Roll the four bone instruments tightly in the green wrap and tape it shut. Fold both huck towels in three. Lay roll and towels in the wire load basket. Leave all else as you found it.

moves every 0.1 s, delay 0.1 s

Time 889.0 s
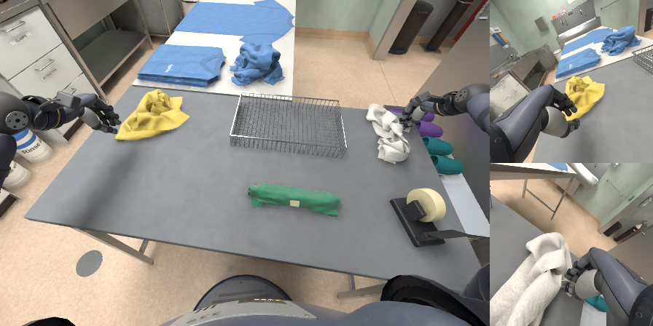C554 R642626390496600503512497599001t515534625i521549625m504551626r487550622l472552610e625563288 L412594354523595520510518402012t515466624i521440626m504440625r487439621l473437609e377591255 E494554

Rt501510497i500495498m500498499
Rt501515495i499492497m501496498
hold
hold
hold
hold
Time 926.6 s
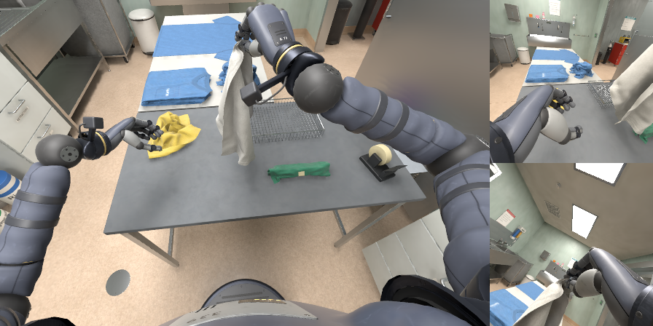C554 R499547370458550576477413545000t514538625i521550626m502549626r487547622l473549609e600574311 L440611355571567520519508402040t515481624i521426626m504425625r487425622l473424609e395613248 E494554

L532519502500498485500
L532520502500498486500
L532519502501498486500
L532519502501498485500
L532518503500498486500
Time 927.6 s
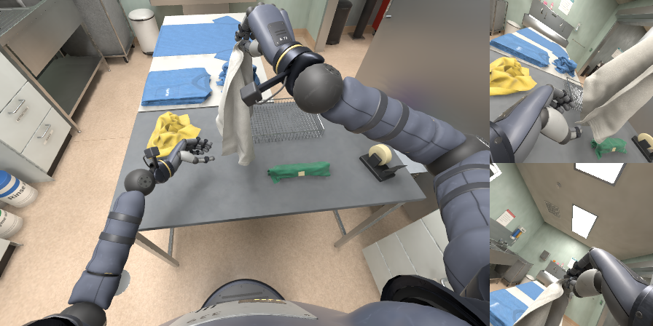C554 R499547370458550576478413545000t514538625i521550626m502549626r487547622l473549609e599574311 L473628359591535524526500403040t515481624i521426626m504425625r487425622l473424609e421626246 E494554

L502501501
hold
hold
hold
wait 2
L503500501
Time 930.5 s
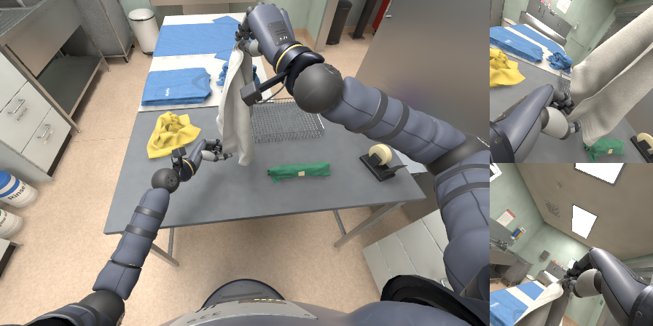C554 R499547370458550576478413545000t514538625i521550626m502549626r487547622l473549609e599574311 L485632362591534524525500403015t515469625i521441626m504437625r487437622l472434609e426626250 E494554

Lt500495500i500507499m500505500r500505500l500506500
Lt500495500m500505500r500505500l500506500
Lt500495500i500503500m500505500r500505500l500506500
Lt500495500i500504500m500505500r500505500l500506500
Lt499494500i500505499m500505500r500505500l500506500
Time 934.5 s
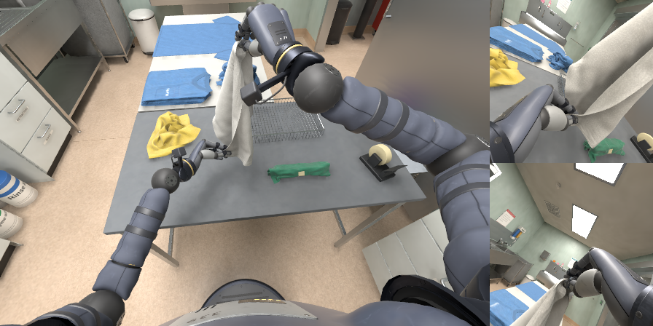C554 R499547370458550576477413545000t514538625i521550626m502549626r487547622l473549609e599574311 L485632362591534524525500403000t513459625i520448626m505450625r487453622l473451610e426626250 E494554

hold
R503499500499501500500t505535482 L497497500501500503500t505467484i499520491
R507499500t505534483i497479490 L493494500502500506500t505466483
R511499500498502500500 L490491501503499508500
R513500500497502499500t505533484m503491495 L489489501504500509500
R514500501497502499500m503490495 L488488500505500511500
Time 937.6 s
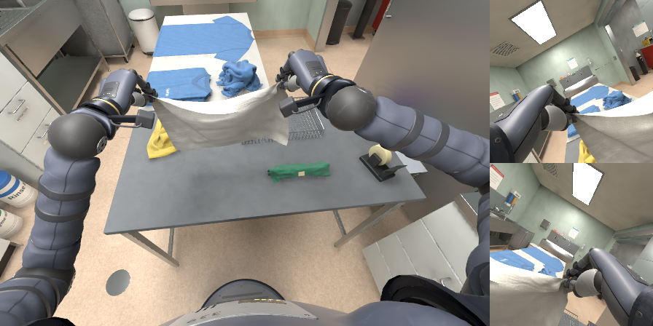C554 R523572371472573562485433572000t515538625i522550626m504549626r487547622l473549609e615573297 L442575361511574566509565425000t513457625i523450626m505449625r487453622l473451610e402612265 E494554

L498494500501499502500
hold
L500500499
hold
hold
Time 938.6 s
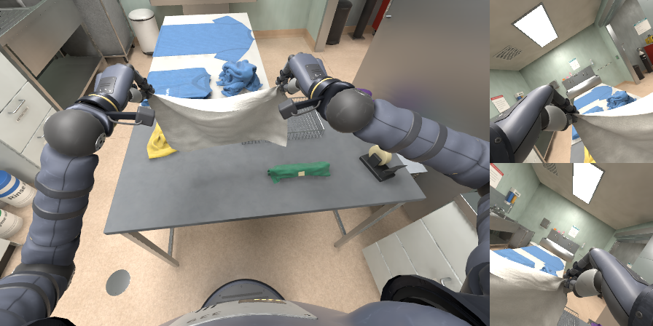C554 R524573371473573562485433573000t515538625i522550626m504549626r487547622l473549609e615573297 L441573361510574567509566426000t513457625i523450626m505449625r487453622l473451610e402611266 E494554

hold
hold
hold
hold
hold
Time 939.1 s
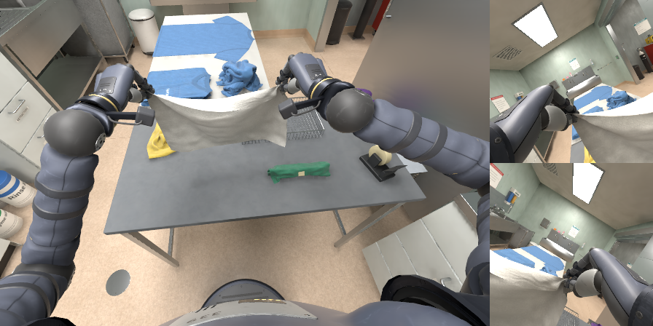C554 R524573371473573562485433573000t515538625i522550626m504549626r487547622l473549609e615573297 L441573361510574567509566426000t513457625i523450626m505449625r487453622l473451610e402611266 E494554

hold
hold
hold
hold
hold
hold
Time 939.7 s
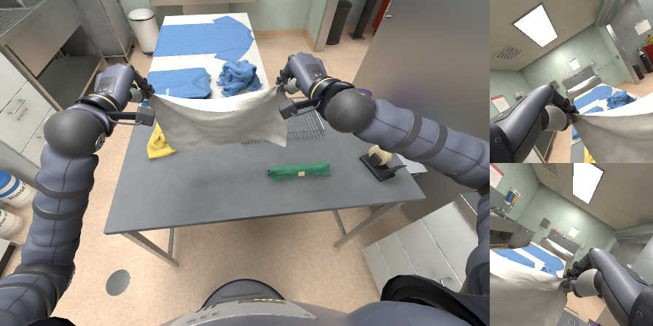C554 R524573371473573562485433573000t515538625i522550626m504549626r487547622l473549609e615573297 L441573361510574567509566426000t513457625i523450626m505449625r487453622l473451610e402611266 E494554

hold
R499501499 L501499500501501501500
R496507498498499501500 L504494500501504502500
R492514497496497503500 L509488499501508502500
R488521496495495505500 L515480498501513503500
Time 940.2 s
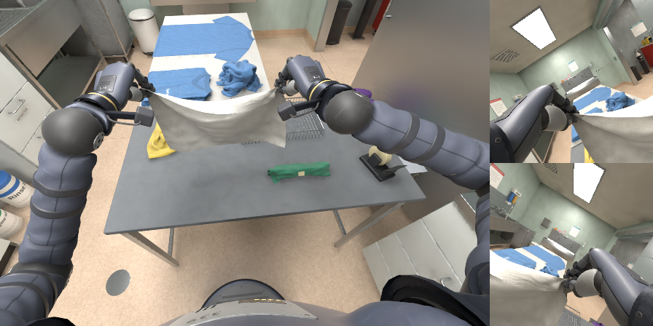C554 R522576370470574560485435574000t515538625i522550626m504549626r487547622l473549609e615575297 L443571361512573567503567426000t513457624i523450626m505449625r487453622l473451610e401609268 E494554

R485527495495494507500 L519476498501516504500
R483529494495494507500e497513496 L521474498501517505500
R484528494494494507500 L521474498501518505500t506468484
R485526495494494507500 L519475498501517504500
R487524495495495506500 L516478499501514503500
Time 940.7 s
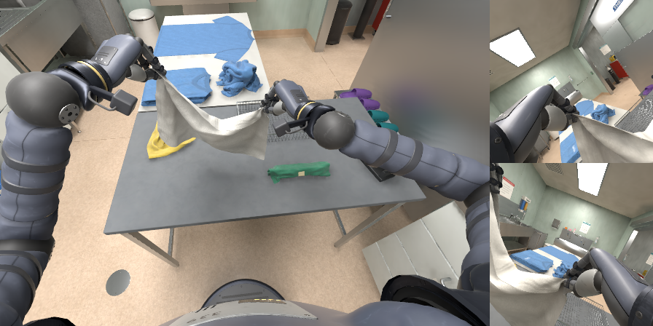C554 R514590367456575549484440579000t515538625i522550626m504549626r487547622l473549609e614580295 L453559360525574563477567430000t513457624i522450626m505449625r487453622l473451610e395600276 E494554

R490518496497496505500 L513483499501511502500
R493512497498497503500 L510488499500508502500
R496506498499498502500 L505494499500505501500
Lm500510495
hold
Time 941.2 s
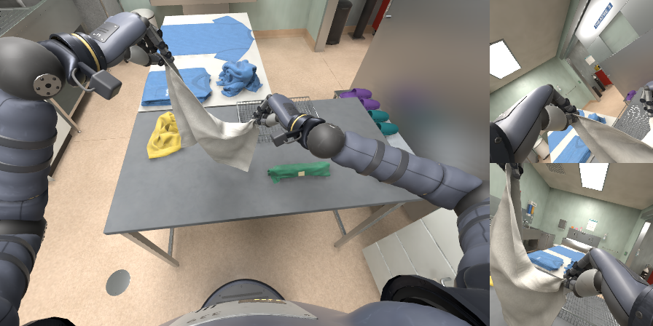C554 R509597365448574542484443580000t515538625i522550626m504549626r487547622l473549609e612585293 L459552359531574559464567435000t513457624i522450625m504449625r487453622l473451610e393592282 E494554

R500500500
hold
hold
hold
R500499500i496481491
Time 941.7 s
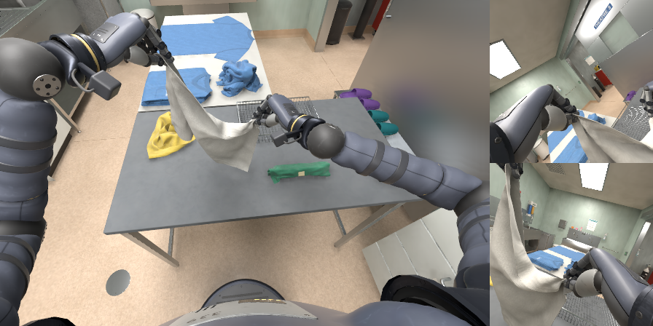C554 R509597365448574542484443580000t515538625i522550626m504549626r487547622l473549609e612585293 L459552359532574559464567435000t512457624i522450625m503449625r487453622l473451610e393593282 E494554

R500499501500500499500t503523490i497489495m501497497r499506501l498506501
Rt501501497i499509501m500512500r500513501l497517502
Rt500484500i500520501m500522500r499522500l499524501
Rt501479500i500523499m500518500r500523500
Rt500480501m500514499r501514499
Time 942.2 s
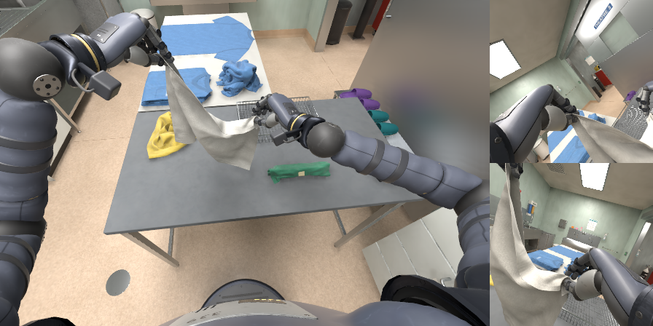C554 R509597365449575542483443580025t515528624i522567626m504567626r487568622l471571610e612585293 L459552359532574559464567435000t512457624i522450625m503449625r487453622l473451610e394593282 E494554

Rt500491500i499508499m500507499r501507499l502506499
Rm500504500l501504499
hold
Ri500499500
Rt500501500
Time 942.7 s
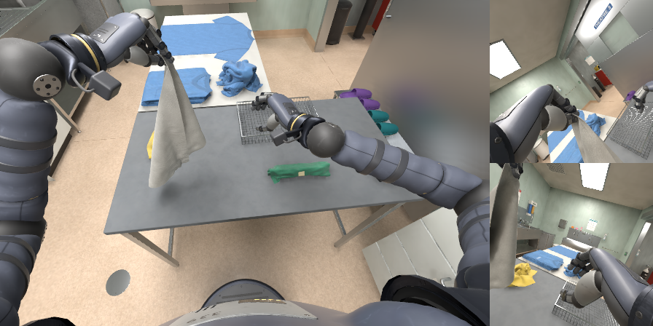C554 R509597365449575542483443580041t515519624i521575625m504574625r487575621l472577609e612585293 L459552359532574559464567435000t512457624i522450625m503449625r487453622l473451610e394593282 E494554

hold
R503500499499500501500 L501499500500502500500
R507500498498499503500 L501498500499505500500
R512500496497498504500 L501497501499508500500
R517500495496497505500 L502497501500512501500
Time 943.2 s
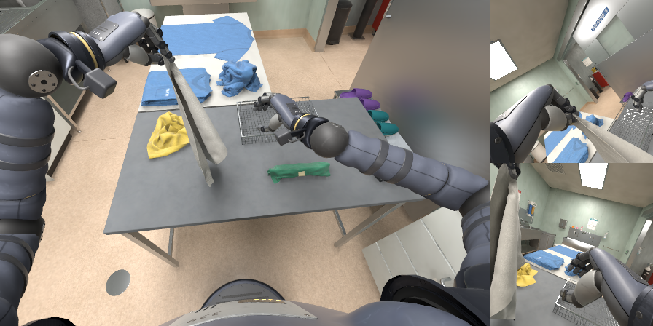C554 R512597364445574540484444582040t515519624i521574625m504574625r487575621l472577609e615584291 L460552359536575556460566437000t512457624i522451625m503449625r487453622l473451610e393591282 E494554

R519500495496496505500 L502497501500514501500
R518500496495496505500 L501496501499515501500
R516501497495496505500 L501496501499515501500
R514502497495496506500 L502497502500515501500
R512503497496497506500 L502497502500515501500
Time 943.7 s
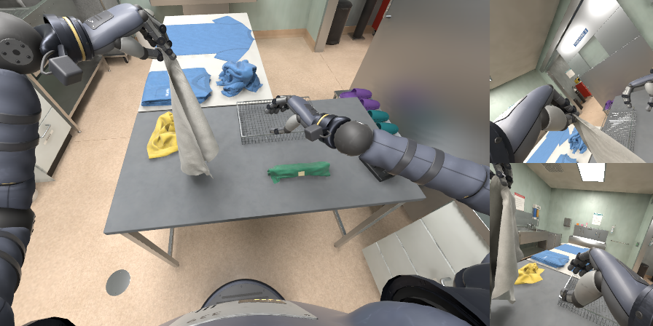C554 R520597362436571529483450585040t515519624i521574625m504574625r488575621l472577609e623576284 L461550360548576544443565450000t512456624i522451625m503449626r487453622l473451610e391587284 E494554

R510503498496498507500 L502497501499515502500
R507503498496498507500 L502497501499514502500
R505504498496498507500 L503497502499514501500
R504505498497498506500 L503496502499515501500
R504505498497497506500 L502497502500515501500
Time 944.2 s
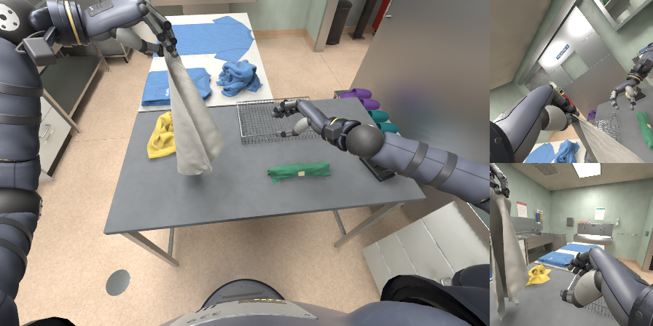C554 R524599361426564522486454588040t515519624i521574625m504574625r487575621l472577609e626575280 L462548360556578528429562467000t512456624i522451625m503449626r487453622l473451610e395583291 E494554

R504505498496497507500 L502497501500514501500
R504505498496498507500 L503496501499514501500
R503505498496498507500 L503496501499515502500
R503504498496498507500 L503497502499515502500
R503504498496498507500 L503497502500515501500
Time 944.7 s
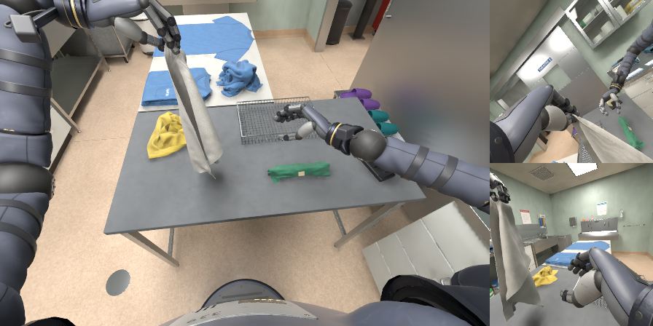C554 R525601359418555514487459590040t515519624i521574625m504574625r488575621l472577609e627574278 L464547360559580512421560487000t511456624i522451625m503448626r487453622l473451610e402576299 E494554

R504505498496498507500 L503497502500514501500
R504505498497498507500 L503497502499514502500
R504505498497498506500 L503496501499515502500
R503505498496498506500 L503496501500514501500
R503504499496498506500 L503497501500512501500
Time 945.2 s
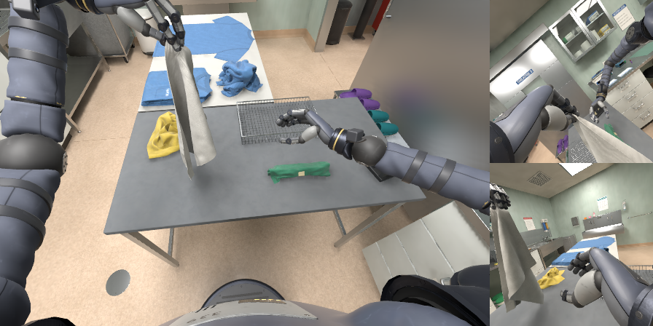C554 R527604358411545507489464593040t515519624i521574625m504574625r488575621l472577609e627574278 L466545360559581495420559509000t511456624i522451625m503448626r487453622l473451610e410567307 E494554

R502503498497499505500 L502498501499510502500
R502502498498499504500 L501498501499508501500
R501502499 L501498500500506501500
hold
hold
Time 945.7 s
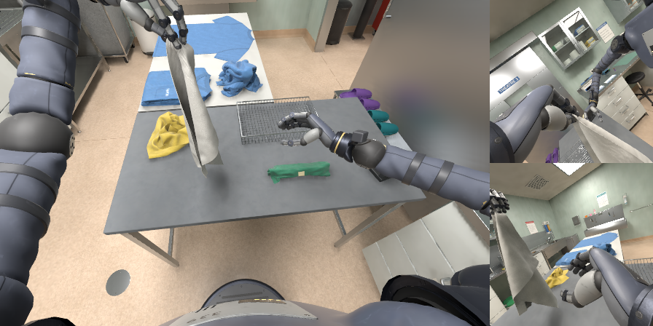C554 R528605357408540504489466593040t515519624i521574625m504574625r487575621l472577609e627574278 L466544361556582487420557519000t511456624i522451625m503448626r487453622l473451610e415561310 E494554

hold
hold
L500500500
R500499499
hold
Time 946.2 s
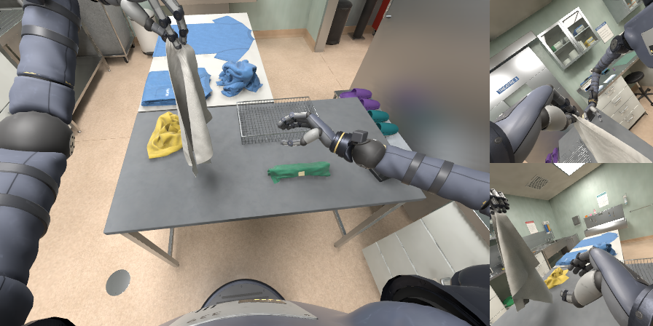C554 R528605357408540504489466593040t515519624i521574625m504574625r487575621l472577609e627574278 L466544361555582487420557519000t511456624i522451625m503448626r487453622l473451610e415561310 E494554

L500500500500500499500
hold
hold
hold
hold
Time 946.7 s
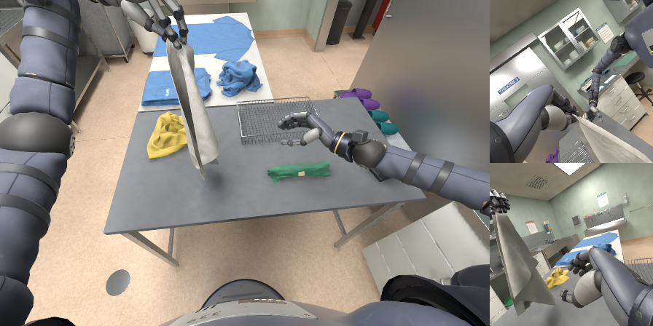C554 R528604357408540504489466593040t515519624i521574625m504574625r487575621l472577609e627574278 L466544361556582487421558519000t511456624i522451625m503448626r487453622l473451610e415561310 E494554

hold
hold
hold
hold
hold
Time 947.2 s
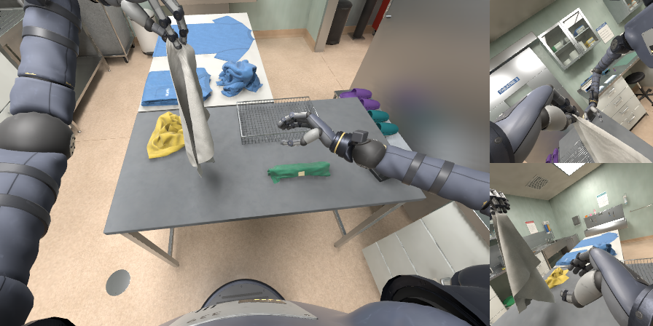C554 R528604357408540504489466593040t515519624i521574625m504574625r487575621l472577609e627574278 L466544361556582487421558519000t511456624i522451625m503448626r487453622l473451610e415561310 E494554

hold
hold
hold
hold
hold
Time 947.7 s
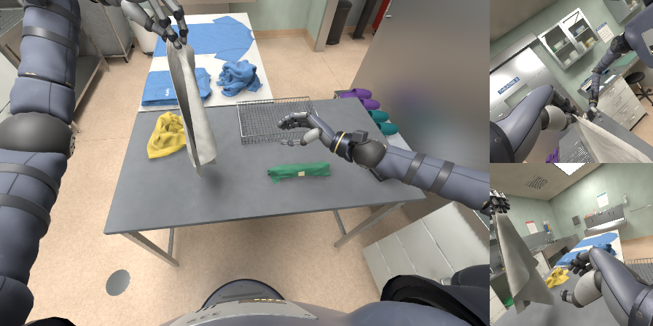C554 R528604357408540504489466593040t515519624i521574625m504574625r487575621l472577609e627574278 L466544361556582487421558519000t511456624i522451625m503448626r487453622l473451610e415561310 E494554

hold
hold
hold
hold
hold
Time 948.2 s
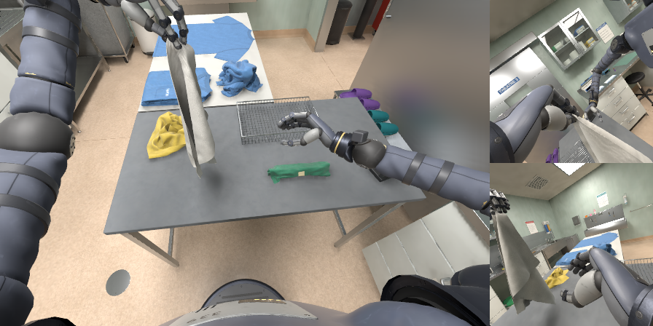C554 R528604357408540504489466593040t515519624i521574625m504574625r487575621l472577609e627574278 L466544361556582487421558519000t511456624i522451625m503448626r487453622l473451610e415561310 E494554

hold
hold
hold
hold
hold
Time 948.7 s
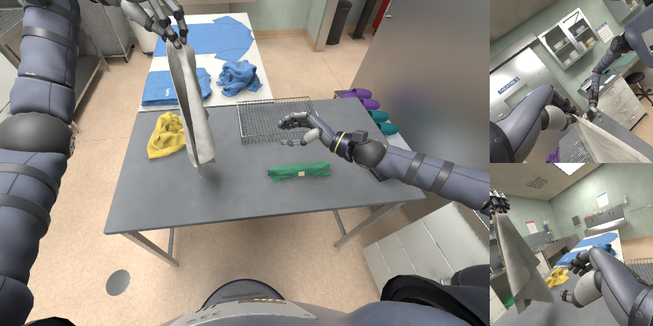C554 R528604357408540504489466593040t515519624i521574625m504574625r487575621l472577609e627574278 L466544361556582487421558519000t511456624i522451625m503448626r487453622l473451610e415561310 E494554

hold
hold
hold
hold
hold
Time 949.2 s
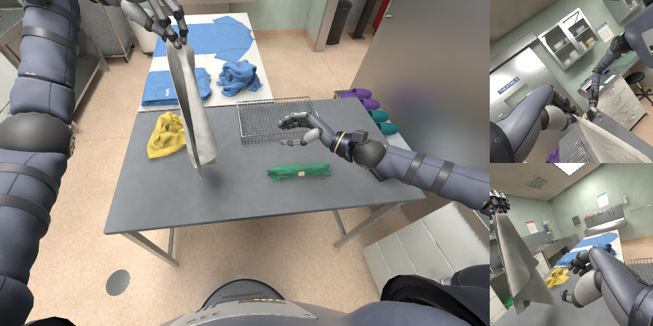C554 R528604357408540504489466593040t515519624i521574625m504574625r487575621l472577609e627574278 L466544361556582487421558519000t511456624i522451625m503448626r487453622l473451610e415561310 E494554

hold
hold
hold
hold
hold
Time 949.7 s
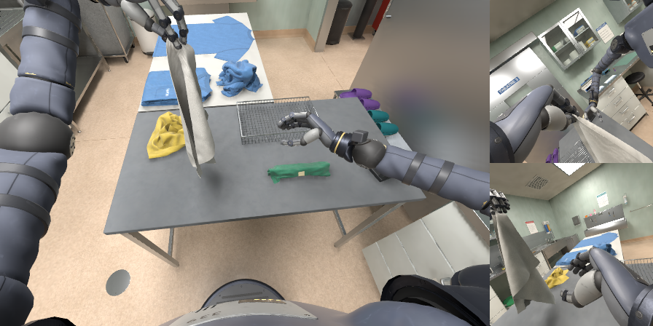C554 R528604357408540504489466593040t515519624i521574625m504574625r487575621l472577609e627574278 L466544361556582487421558519000t511456624i522451625m503448626r487453622l473451610e415561310 E494554

hold
R498499502499497500500 L501500498500501501500
R497498505498495500500 L503500496500503501500
R497496508498493500500 L505500495500505500500
R496495508497492499500 L506501494500506500500
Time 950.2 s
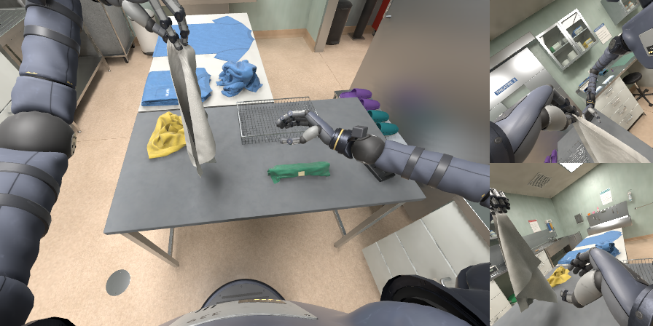C554 R527604359408540497483468593040t515519624i521574625m504574625r487575621l472577609e626570283 L468544359555582485421557522000t511456624i522451625m503448626r487453622l473451610e416561311 E494554

R496494508497491499500 L506500494500506500500
R496494508497491499500 L507499493500506500500e501496501
R496495508496491498500 L507499492500506500500e499495501
R495495508496491498500 L506500493500506500500e501496501
R495494508497491498500 L507500493500506500500e503496502
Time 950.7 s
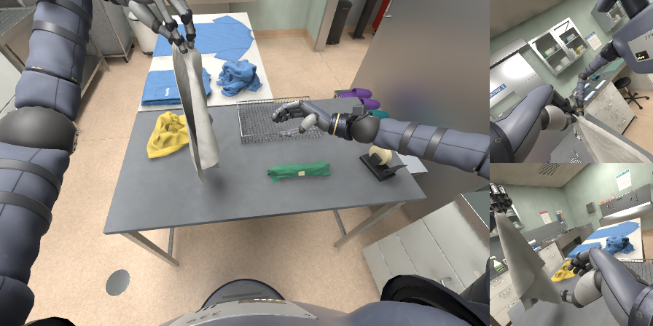C554 R525600363411541479467475591040t515519624i521574625m504574625r487575621l472577609e622561294 L471544355553582479424557531000t511456624i522451625m503448626r487453622l473451610e417559312 E494554

R495494508497491499500 L507500493500506500500e503496502
R495494508497491499500 L507500493500506500500e503496502
R495495507497491499500 L507500494500506500500e504496502
R493495506497492498500 L507500494500506500500
R492495505497492498500 L506499493500505500500
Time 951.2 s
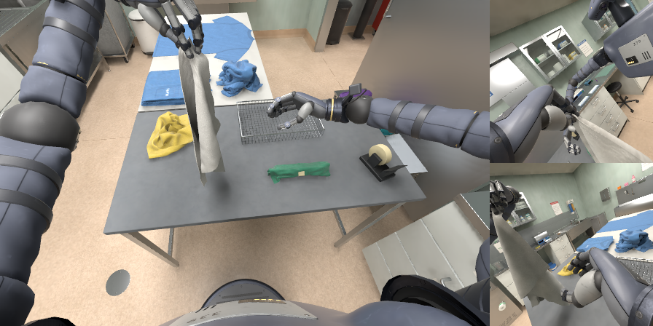C554 R522598366417541464453480586040t515519624i521574625m504574625r487575621l472577609e616557301 L474544352550582474427557539000t511456624i522451625m503448626r487453622l473451610e418558312 E494554

R491494505497491498500 L506499493500505501500
R490495503496491498500 L507500493500506500500e504496502
R489495502496491497500 L507500493500506500500e502494502
R489495502497491497500 L507500493500506500500e502495501
R488495501497492497500 L507499493500506500500e505496502
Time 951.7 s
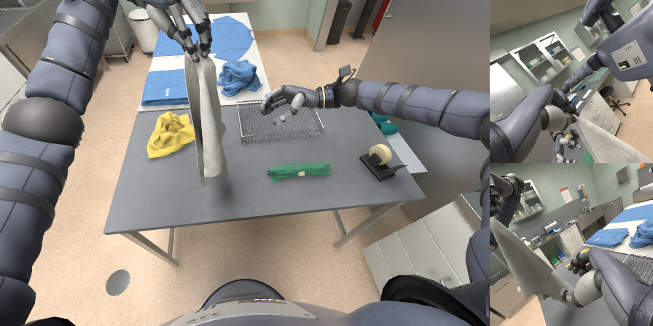C554 R517595367427542446437489577040t515519624i521574625m504574625r487575621l472577609e606553311 L478544348546583468432556547000t511456624i522451625m503448626r487453622l473451610e421556313 E494554

R487496501497492497500 L507500493500506500500e504497501
R488496501497491497500 L507500493500506500500e504497501
R488495501497491497500 L506499493500506500500e504496501
R488495500497492497500 L506499494500505500500e504495502
R489496500498494498500 L506500494500505500500e503494502
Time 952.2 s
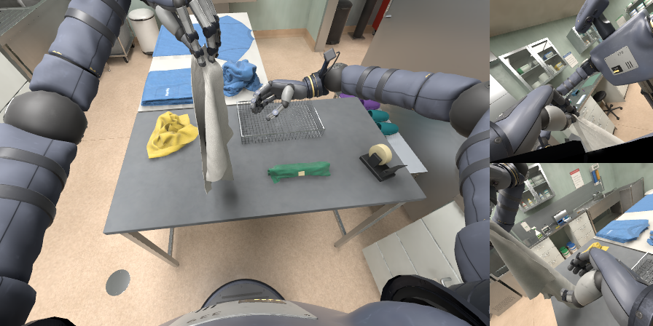C554 R511593367439542433425497566040t515519624i521574625m504574625r487575621l472577609e595551318 L482544344543583463437556554000t511456624i522451625m503448626r487453622l473451610e423554314 E494554

R492497500498495498500 L505500495500504500500e502494502
R495498500499496499500 L504500496500503500500e500496500
R497499500 Le500497501
R499500500500499500500
hold
